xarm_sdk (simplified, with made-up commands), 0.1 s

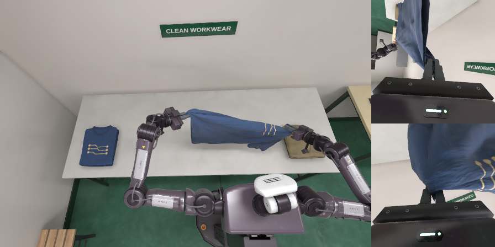R 491 -303 479, 73 40 -56, -31 92 24, 8. L 492 288 658, 45 -76 -47, 86 50 0, 4. Base. Camera 5 266 1554, 44 4 -90, -1 -100 -4
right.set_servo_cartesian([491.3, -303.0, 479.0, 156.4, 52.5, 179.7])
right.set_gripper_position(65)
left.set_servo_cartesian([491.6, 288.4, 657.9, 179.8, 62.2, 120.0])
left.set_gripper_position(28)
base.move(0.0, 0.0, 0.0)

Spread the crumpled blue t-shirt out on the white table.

right.set_servo_cartesian([492.3, -303.4, 478.4, 156.3, 52.3, 179.7])
right.set_gripper_position(40)
left.set_servo_cartesian([493.0, 288.8, 657.6, 180.0, 62.2, 120.3])
left.set_gripper_position(6)
base.move(28.2, 0.0, 0.1)
